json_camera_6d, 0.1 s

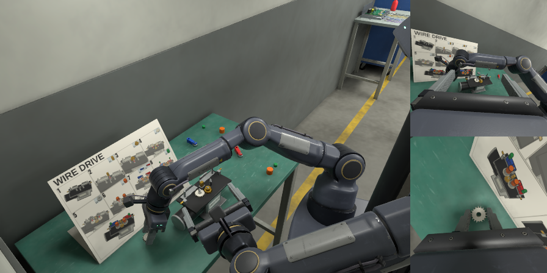R -183 315 931, -29 84 46, -37 -54 76, 37. L 10 150 680, -33 -36 87, 88 -45 14, 110. Base. Camera 1664, -2 -81 -59
{"right": {"position": [-0.183, 0.315, 0.931], "rotation": [-0.883, -0.056, -0.466, -0.366, -0.540, 0.758], "gripper": 0.037}, "left": {"position": [0.010, 0.150, 0.680], "rotation": [-0.340, -0.819, -0.463, 0.883, -0.448, 0.144], "gripper": 0.110}, "base": [0.000, 0.000, 0.000]}

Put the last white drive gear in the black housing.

{"right": {"position": [-0.160, 0.267, 0.924], "rotation": [-0.869, -0.040, -0.492, -0.399, -0.530, 0.748], "gripper": 0.027}, "left": {"position": [0.010, 0.150, 0.680], "rotation": [-0.338, -0.819, -0.463, 0.883, -0.446, 0.145], "gripper": 0.110}, "base": [0.000, 0.000, 0.000]}
